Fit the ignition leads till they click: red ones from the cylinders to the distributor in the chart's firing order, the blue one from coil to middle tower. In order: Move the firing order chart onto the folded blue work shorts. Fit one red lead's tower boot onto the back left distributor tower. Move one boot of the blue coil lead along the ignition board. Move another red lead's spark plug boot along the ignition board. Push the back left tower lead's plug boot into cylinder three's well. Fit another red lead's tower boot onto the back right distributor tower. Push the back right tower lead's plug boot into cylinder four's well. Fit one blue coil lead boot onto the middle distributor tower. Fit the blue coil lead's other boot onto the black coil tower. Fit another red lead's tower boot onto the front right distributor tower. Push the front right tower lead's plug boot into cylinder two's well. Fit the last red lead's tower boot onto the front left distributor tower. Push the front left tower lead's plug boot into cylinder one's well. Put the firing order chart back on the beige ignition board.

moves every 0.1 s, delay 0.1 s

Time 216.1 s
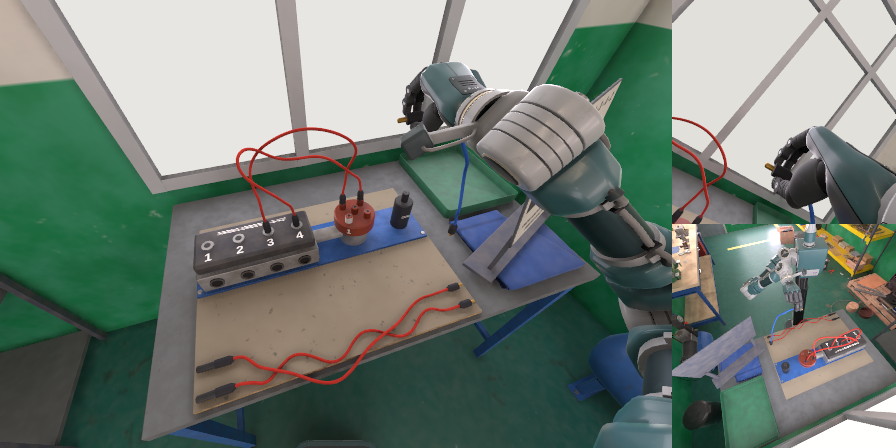C548 R532551354490574566485433573013t516533624i524560625m506560625r490543556l478541551e605580280

R494487492
hold
hold
R499499498
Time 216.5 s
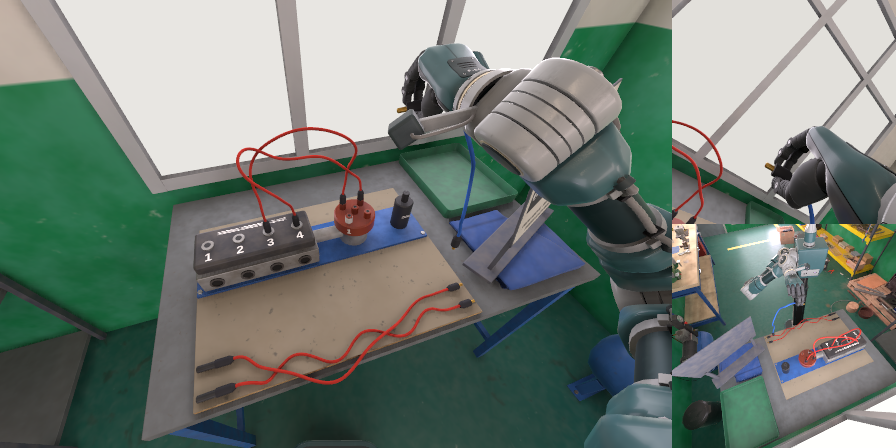C548 R530547352494574567484433573013t516533624i524561625m506560625r490543556l478541551e602576286

hold
hold
hold
hold
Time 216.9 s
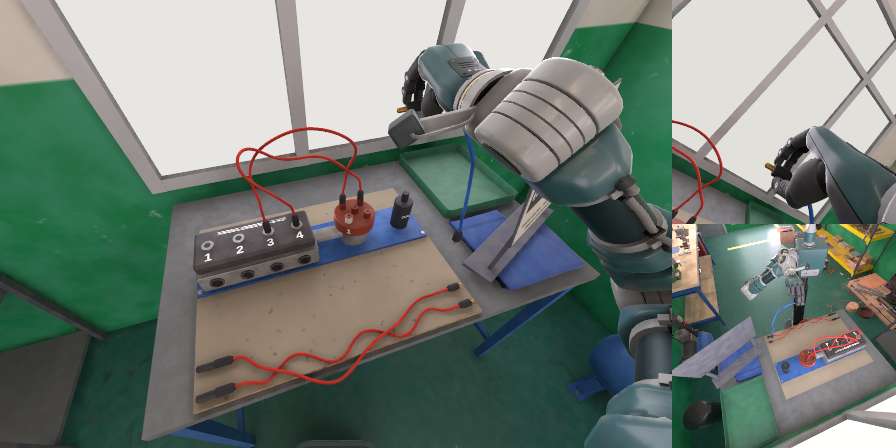C548 R530547352494574567484433573013t516533624i524561625m506560625r490543556l478541551e602576286

hold
hold
hold
hold
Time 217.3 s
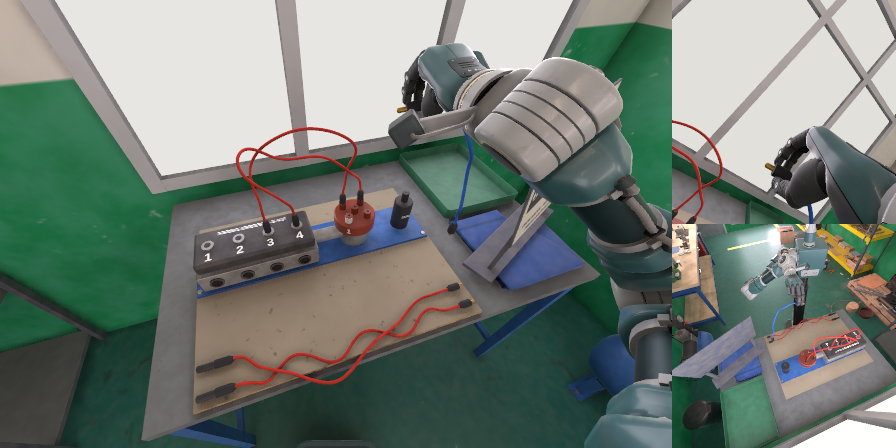C548 R530547352494574567484433573013t516533624i524560625m506560625r490543556l478541551e602576286

hold
hold
hold
hold
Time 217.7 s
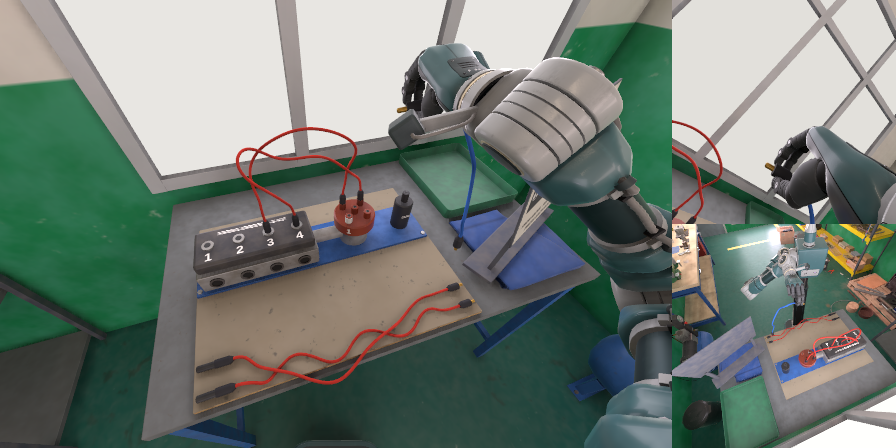C548 R530547352494574567484433573013t516533624i524561625m506560625r490543556l478541551e602576286

hold
hold
hold
hold
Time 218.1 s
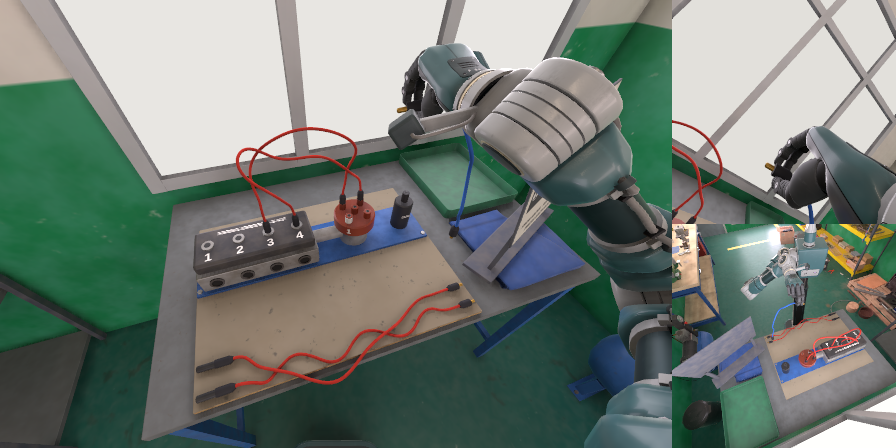C548 R530547352494574567484433573013t516533624i524561625m506560625r490543556l478541551e602576286

hold
hold
hold
hold
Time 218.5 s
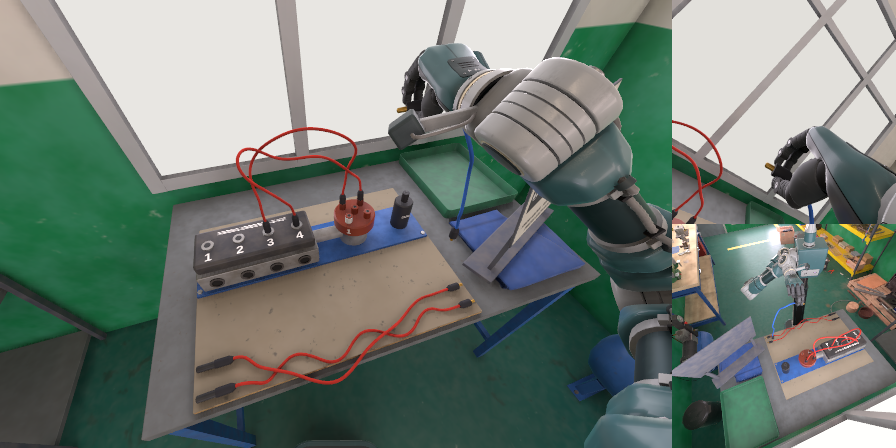C548 R530547352494574567484433573013t516533624i524561625m506560625r490543556l478541551e602576286

hold
hold
hold
hold
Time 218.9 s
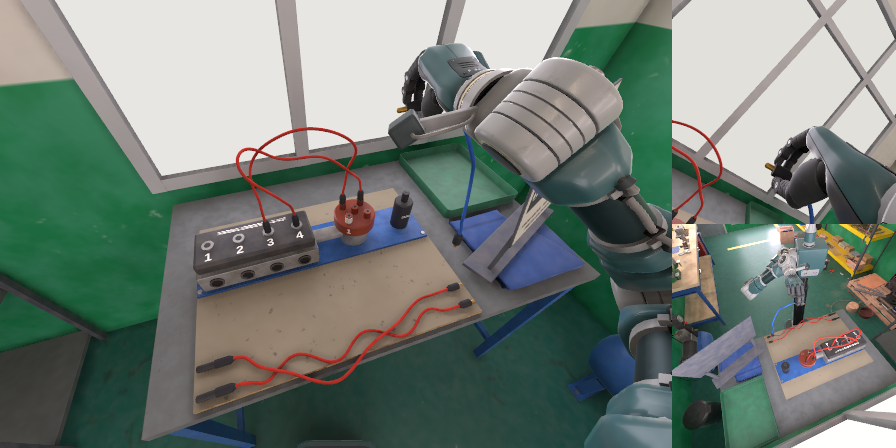C548 R530547352494574567484433573013t516533624i524561625m506560625r490543556l478541551e602576286

hold
Rt502526489m499489495
hold
hold
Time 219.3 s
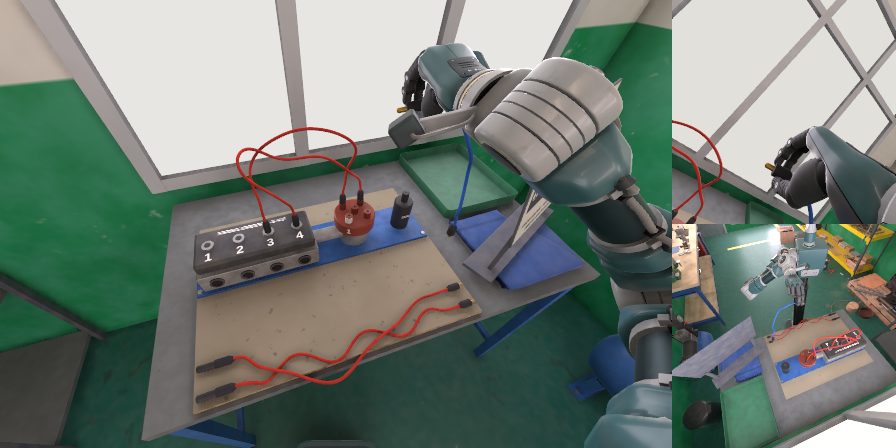C548 R530547352494574567484433573012t515533624i524561625m506560625r490543556l478541551e602576286

hold
hold
hold
hold
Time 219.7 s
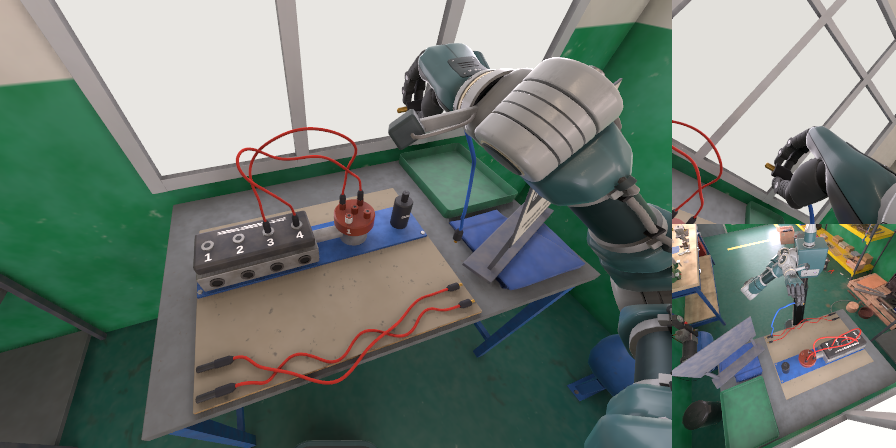C548 R530547352494574567484433573012t515533624i524561625m506560625r490543556l478541551e602576286

hold
hold
hold
hold
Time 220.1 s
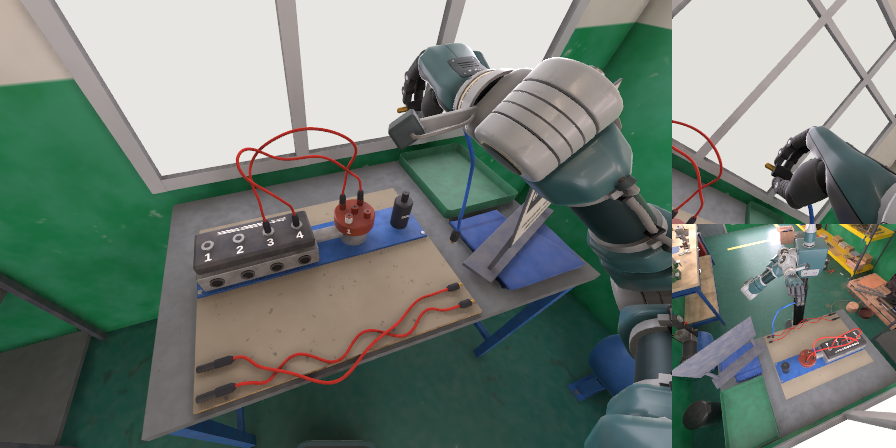C548 R530547352494574567484433573012t515533624i524561625m506560625r490543556l478541551e602576286

hold
hold
hold
hold
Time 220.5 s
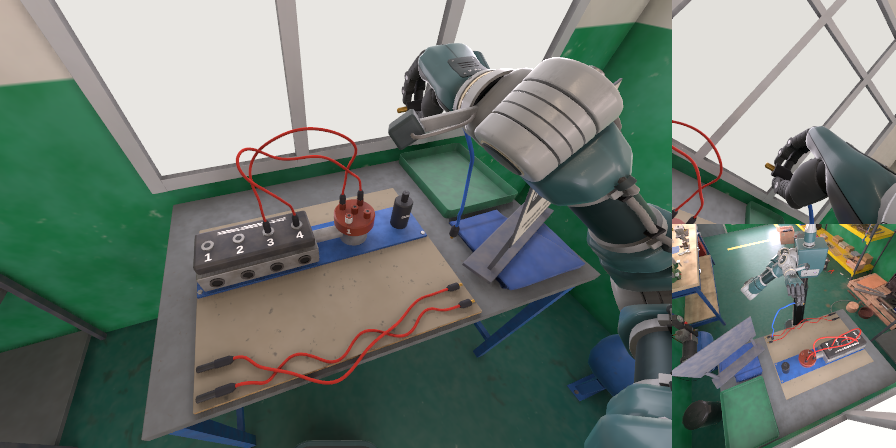C548 R530547352494574567484433573012t515533624i524561625m506560625r490543556l478541551e602576286

hold
hold
hold
hold
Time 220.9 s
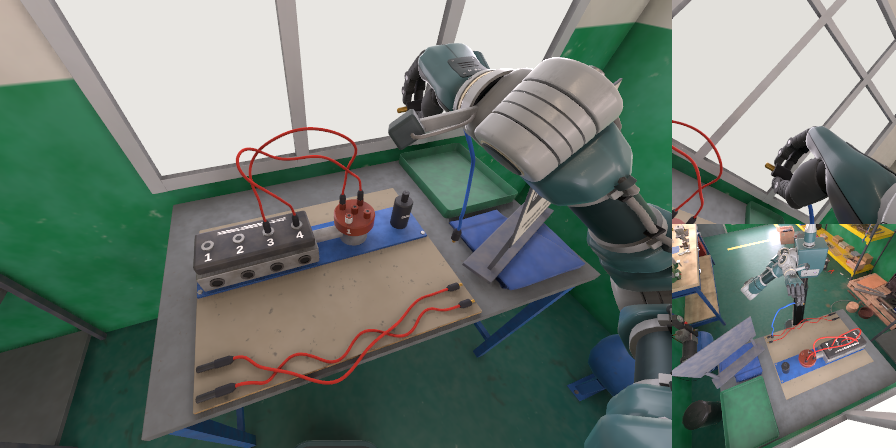C548 R530547352494574567484433573012t515533624i524561625m506560625r490543556l478541551e602576286

hold
hold
hold
hold
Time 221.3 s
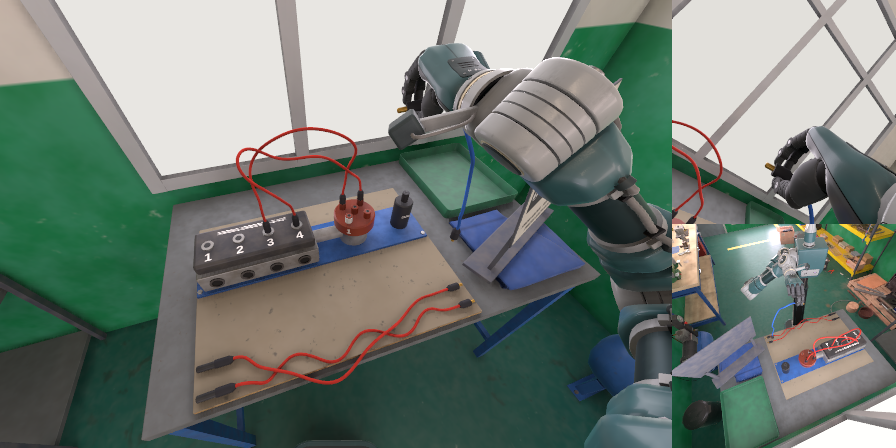C548 R530547352494574567484433573012t515533624i524561625m506560625r490543556l478541551e602576286

hold
hold
R489506502502501501500
R479513505503502502500
R470519507503503504500
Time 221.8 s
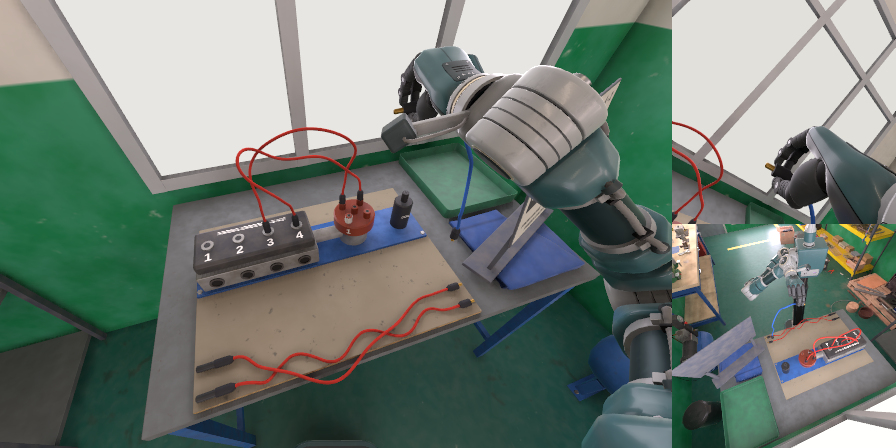C548 R528548353494573568486432572012t515533624i524561625m506560625r490543556l478541551e601577287

R466521508503504505500
R465523508503503505500
R467525508504503504500
R472527509504503503500e482522504
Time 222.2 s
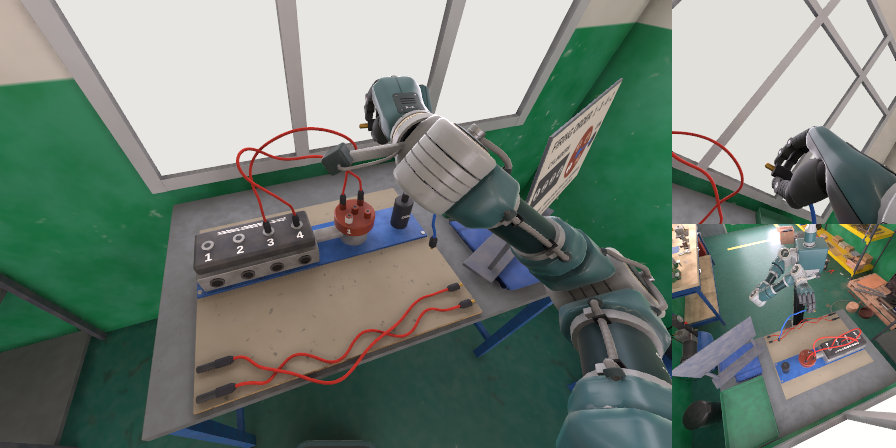C548 R515557357492570571494428570012t515533624i524561625m506560625r490543556l478541551e590585293

R478528509504501501500
R486526508505498494500
R491523506506494486500
R496522505506493483500
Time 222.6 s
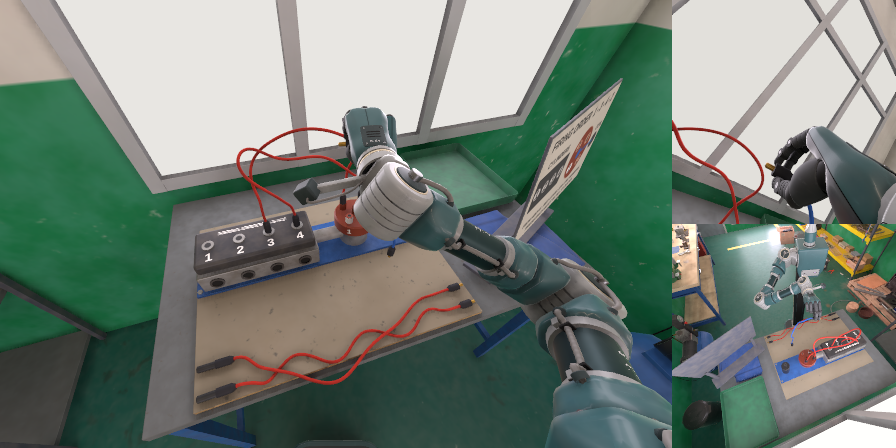C548 R507569361495565576491424565012t515533624i524561625m506560625r490543556l478541551e585593294

R499523505506492482500
R501525506506492482500
R503525506506492482500e518493487
R504525506506493482500t501526490
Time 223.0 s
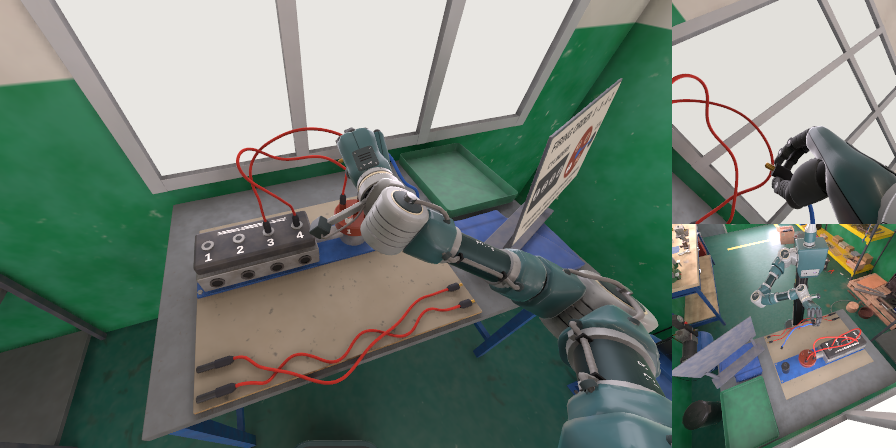C548 R507579364502559581464425555012t515533624i524561625m506560625r490543556l478541551e591594289

R504524506506493482500
R503525506505492482500
R504525506505492482500
R504525506506492483500
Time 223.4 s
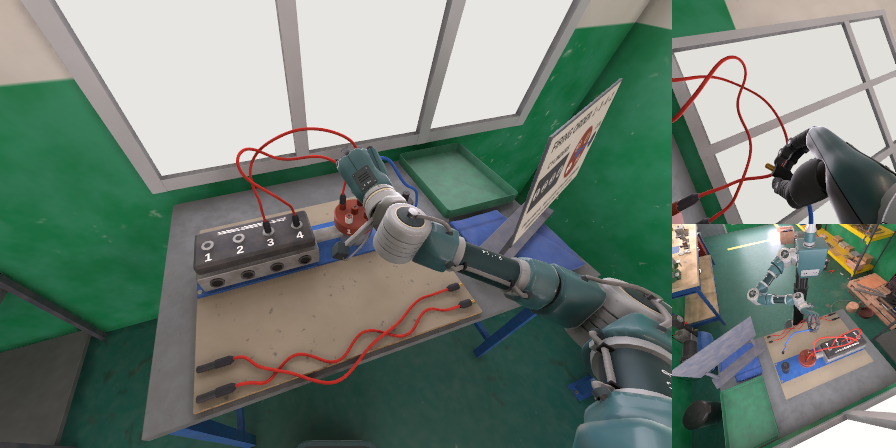C548 R510589367507551586440434544013t515533624i524560625m506560625r490543556l478541551e597592284

R504525507506493483500
R504525508506493482500
R503524509506492482500
R503523510505492482500e504492500
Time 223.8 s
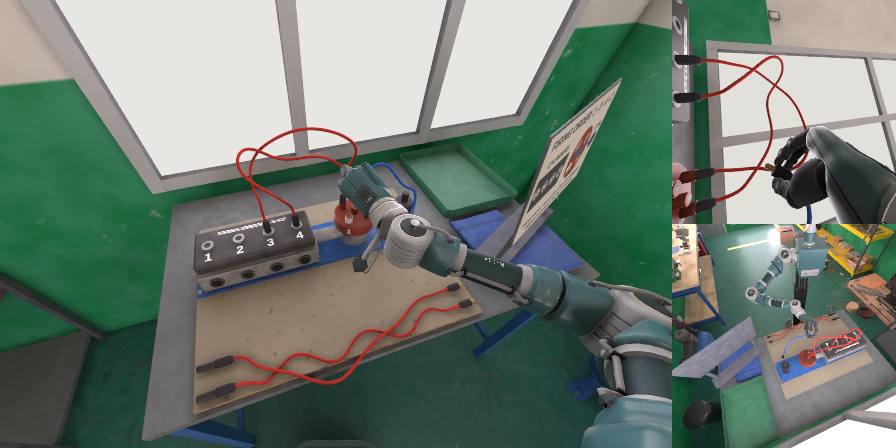C548 R512599371510541591421448532013t515533624i524560625m506560625r490543556l478541551e600591281

R503522511505493482500e503492502
R503521513506493482500e501495503
R503521514506492482500e499497503
R503521514506492482500e498497504
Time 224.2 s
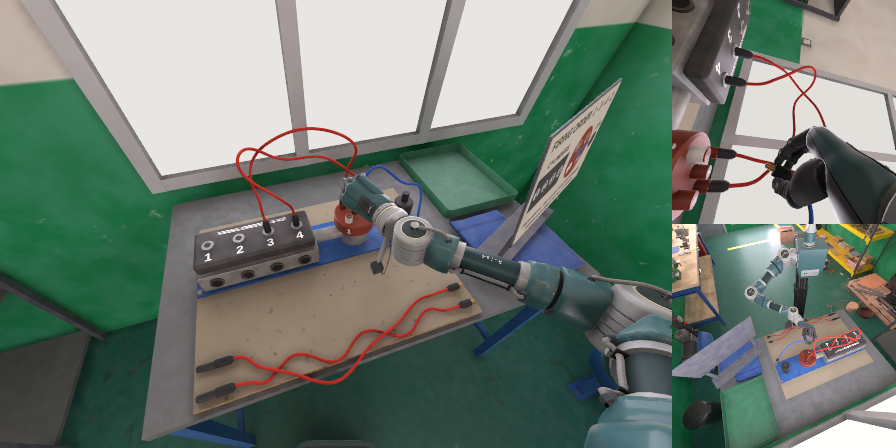C548 R514608377509531595407469519013t515533624i524561625m506560625r490543556l478541551e601589281

R503521514505493483500
R502520514505493484500
R501519513505493485500
R500517510503495489500
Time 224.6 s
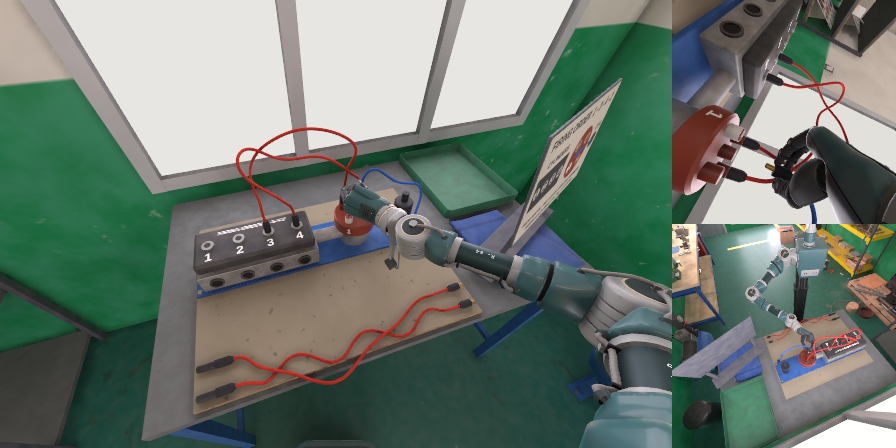C548 R515617383505521598401491507012t514533624i524561625m506560625r490543556l478541551e599588283

R499516508502498494500
R498516506
R498516505500500499500
R498509503
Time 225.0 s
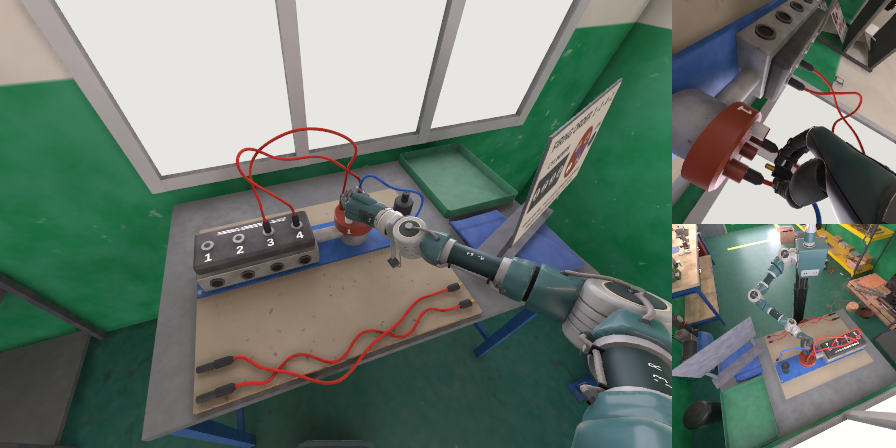C548 R515624387503518598400499504012t514533624i524560625m506560625r490543556l478541551e596592284

hold
hold
Rt503526490i497485495m500489496
hold
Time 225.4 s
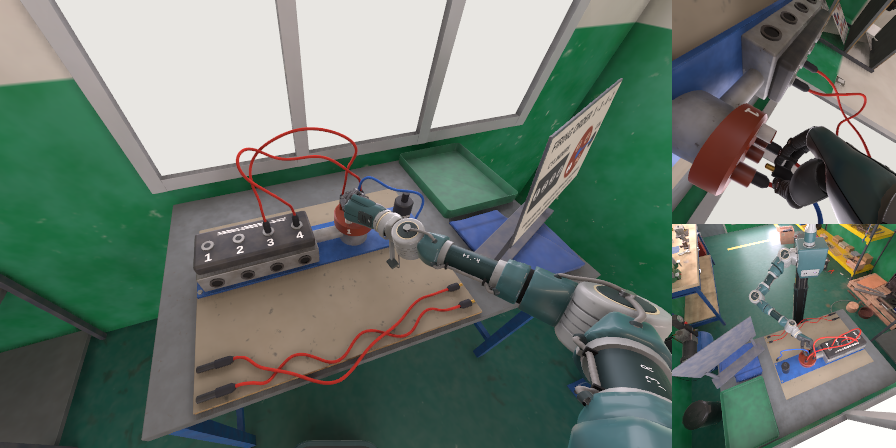C548 R515626387503519598400499503012t514533624i524560625m506560625r490543556l478541551e595594284

hold
hold
hold
hold
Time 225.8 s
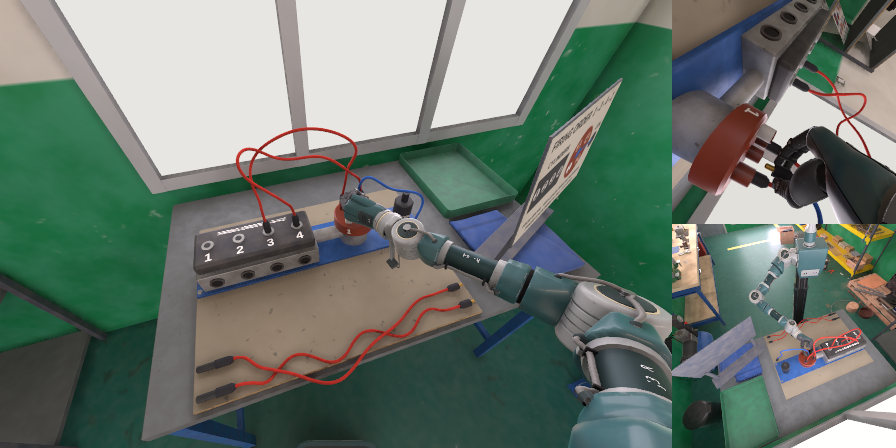C548 R515626387503519598400499503012t515533624i524560626m507560626r490543556l478541551e595594284

hold
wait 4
R496501498
R494502496
R494503497
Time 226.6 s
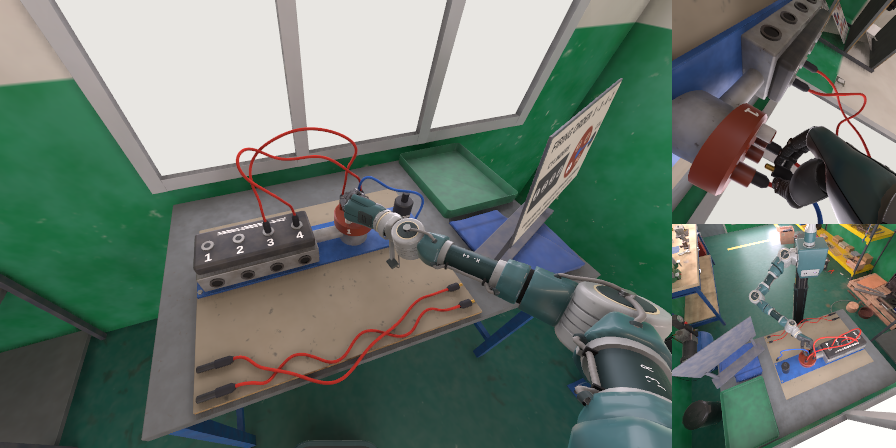C548 R514626387503519598400499503012t515533624i524560626m507560626r490543556l478541551e594594284

R497503498
R499504499t504526489i497485494m499489494
R499505499
R499504500499500500500
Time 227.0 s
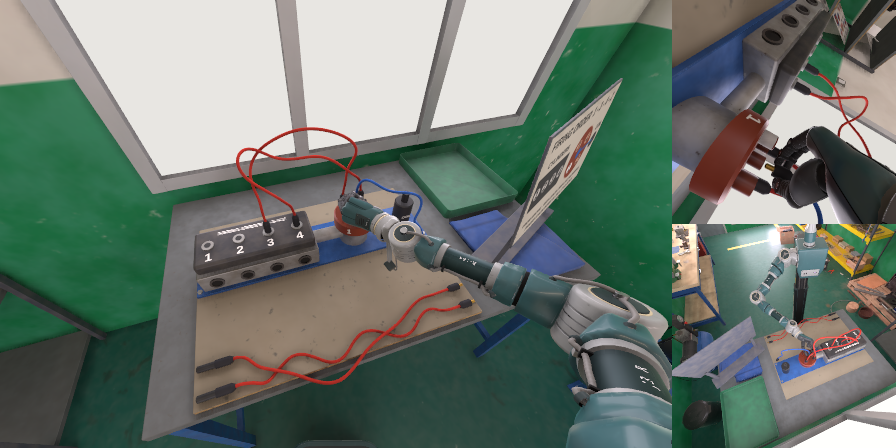C548 R513628387503519598400499503012t515533624i524561626m506560625r490543556l478541551e594596284

R500503500497500500500
R500502500496500500500
R500502500497500500500
R499501500498500500500
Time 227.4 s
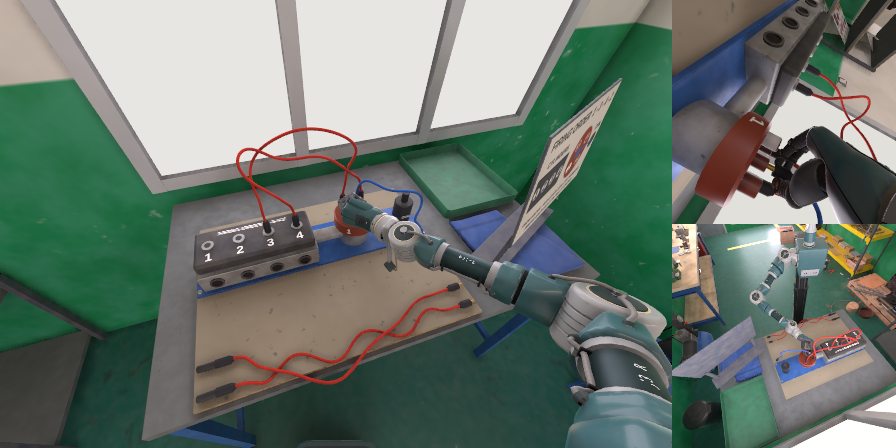C548 R513630387503522598400499503012t515533624i523560626m506560625r490543556l478541551e593595285

hold
hold
R500504500t504528488i498484494m500489495
R500507500t504529487m500488495
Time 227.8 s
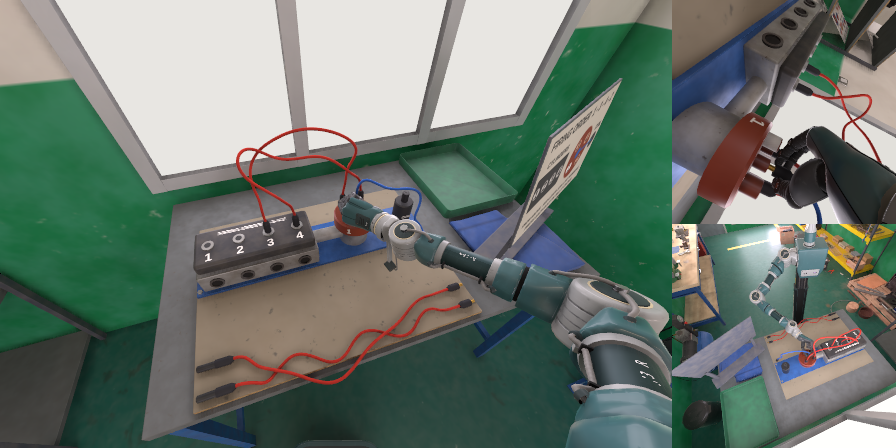C548 R513630387503524597400499503012t515533624i523560626m506560625r490543556l478541551e593594286

R501510500i497483493m499488495
R501511499t504529487
R501514500
R501516500
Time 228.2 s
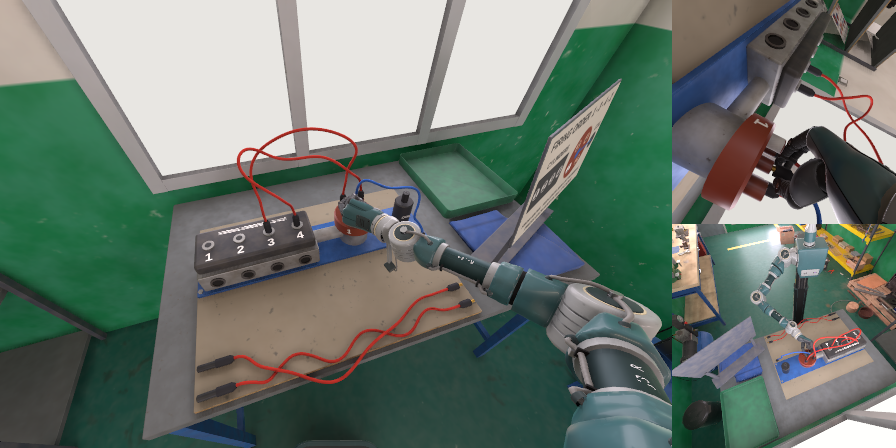C548 R514632388503523597400498503012t513533624i523560625m506560625r490543556l478541551e593597285

R502514500
R502513500t507528488i498484494m500486493
hold
hold
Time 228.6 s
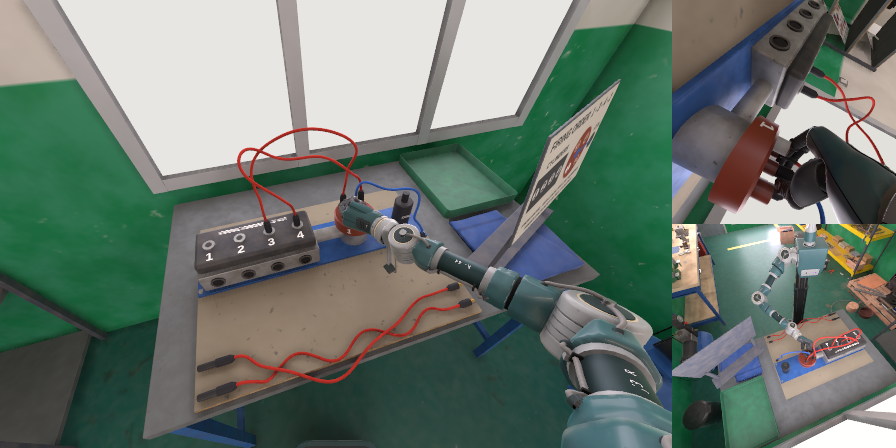C548 R514633389503523597400498503011t511534623i522560625m506561625r490543556l478541551e592599285

hold
R501505499
R500502499
R500499499
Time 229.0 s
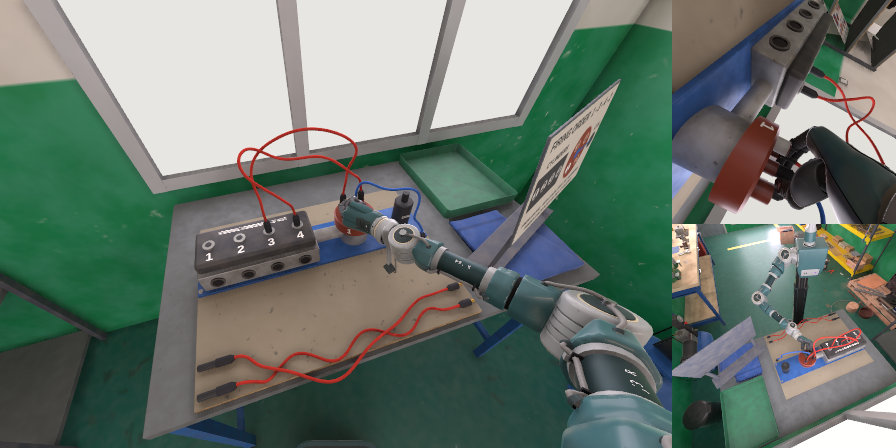C548 R514633388503523597400498503012t512534623i522561625m506561625r490543556l478541551e592598285

R499497499
R499499499
R499501499
R499502499
